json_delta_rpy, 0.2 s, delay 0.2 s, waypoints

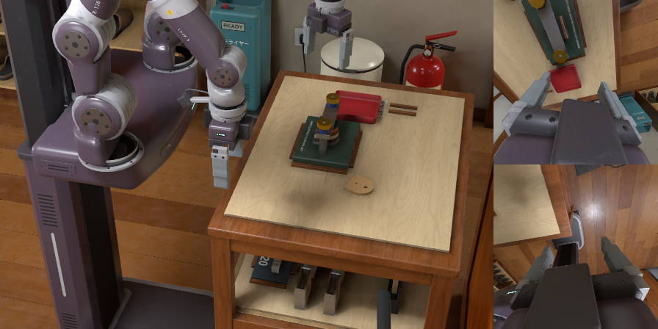R 300 -171 194, 0 0 -100, 0 -100 0, 94. L 412 293 201, -1 0 -100, -88 47 1, 94. Base. Camera 659 -1408 1162, -20 77 -60, 97 25 -1

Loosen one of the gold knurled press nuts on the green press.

{"right": {"position": {"x": -1.4, "y": -2.4, "z": 0.0}, "rotation": {"roll": -0.3, "pitch": -0.2, "yaw": 0.0}}, "left": {"position": {"x": 26.4, "y": -38.7, "z": -36.0}, "rotation": {"roll": -0.1, "pitch": -0.7, "yaw": -37.1}}, "base": {"forward": -0.2, "left": -0.1, "turn_left": 0.0}}
